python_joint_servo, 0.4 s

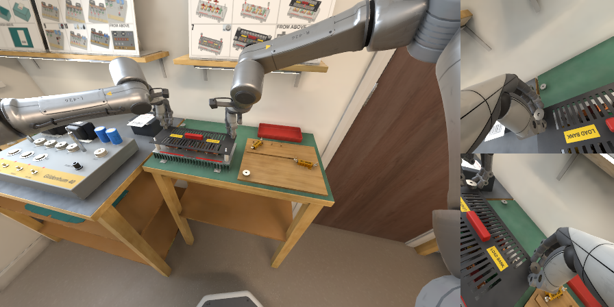R joints 119 50 -108 99 -95 53 -106, 631 -53 98, -1 1 -100, 100 8 -1, 22, tips 16 33 134, 26 71 135, 6 71 135, -11 44 63. L joints 83 63 -71 109 64 -72 65, 715 208 99, -1 1 -100, -100 6 1, 21, tips 16 -34 134, 26 -71 135, 6 -72 135, -11 -44 62. Torso joints 563. Base. Head -5 41. Camera 140 -6 421, 75 -6 -65, -8 -100 0
right.servo_j([2.084, 0.866, -1.883, 1.723, -1.655, 0.933, -1.854])
right.gripper.move(0.022)
right.move_thumb(0.016, 0.033, 0.134)
right.move_index(0.026, 0.071, 0.135)
right.move_middle(0.006, 0.071, 0.135)
right.move_ring(-0.011, 0.044, 0.063)
left.servo_j([1.442, 1.101, -1.232, 1.901, 1.125, -1.264, 1.130])
left.gripper.move(0.021)
left.move_thumb(0.016, -0.034, 0.134)
left.move_index(0.026, -0.071, 0.135)
left.move_middle(0.006, -0.072, 0.135)
left.move_ring(-0.011, -0.044, 0.062)
torso.move(0.563)
base.move(0.000, 0.000, 0.000)
head.move(-0.082, 0.708)

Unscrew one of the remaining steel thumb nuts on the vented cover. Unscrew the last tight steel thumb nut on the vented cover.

right.servo_j([2.156, 0.591, -1.974, 1.486, -1.457, 1.416, -1.108])
right.gripper.move(0.028)
right.move_thumb(0.015, 0.029, 0.134)
right.move_index(0.026, 0.074, 0.135)
right.move_middle(0.006, 0.073, 0.135)
right.move_ring(-0.011, 0.044, 0.066)
left.servo_j([1.394, 1.113, -1.095, 1.679, 1.705, -1.057, -0.037])
left.gripper.move(0.028)
left.move_thumb(0.016, -0.031, 0.134)
left.move_index(0.026, -0.074, 0.135)
left.move_middle(0.006, -0.075, 0.135)
left.move_ring(-0.011, -0.044, 0.064)
